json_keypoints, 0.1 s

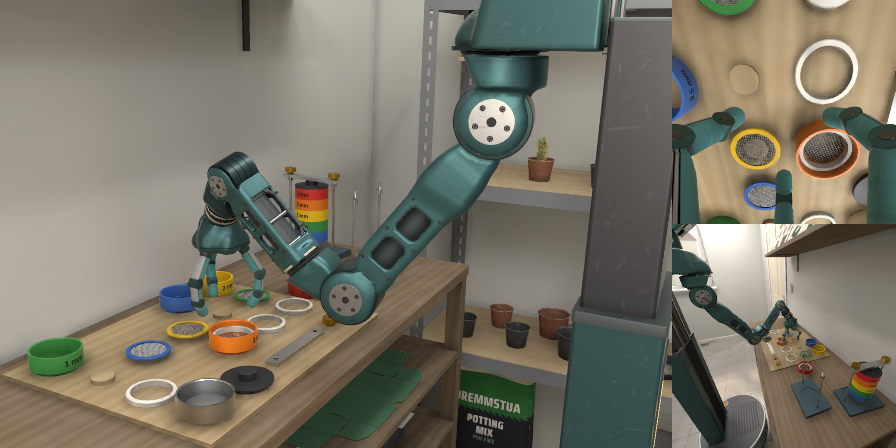R 533 35 70, -1 0 -100, -83 55 0, 86, tips 0 -52 153, 44 26 153, -44 26 153. Base. Camera -184 979 509, 45 -86 -25, -88 -47 2
{"arm": {"points": [533.9, 35.6, 189.6, 577.2, 5.9, 69.4, 489.0, 64.7, 69.8], "thumb": [0.0, -51.8, 152.5], "index": [44.2, 25.5, 152.8], "middle": [-44.3, 25.6, 153.0]}, "base": [0.0, 0.0, 0.000]}

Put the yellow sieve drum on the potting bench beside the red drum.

{"arm": {"points": [548.7, 18.1, 191.5, 591.4, -17.9, 71.6, 506.4, 53.9, 71.4], "thumb": [0.0, -53.8, 152.4], "index": [47.0, 26.9, 152.7], "middle": [-47.0, 26.9, 152.9]}}
